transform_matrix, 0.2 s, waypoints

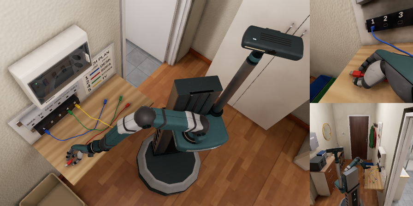R 78 -701 14, 54 -60 -59, -75 -66 0, 14, tips 15 26 124, 15 66 125, 6 43 74. Base. Camera 483 -438 1373, -46 18 -87, 18 98 11
matrix: 0.388 -0.750 0.535 0.078 -0.444 -0.661 -0.605 -0.701 0.808 -0.003 -0.589 0.014; gripper: 0.014; thumb: 0.015 0.026 0.124; index: 0.015 0.066 0.125; middle: 0.006 0.043 0.074
base: 0.000 0.000 0.000

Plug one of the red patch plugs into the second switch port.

matrix: 0.388 -0.750 0.535 0.078 -0.441 -0.661 -0.607 -0.702 0.809 -0.001 -0.588 0.011; gripper: 0.010; thumb: 0.015 0.029 0.124; index: 0.015 0.062 0.125
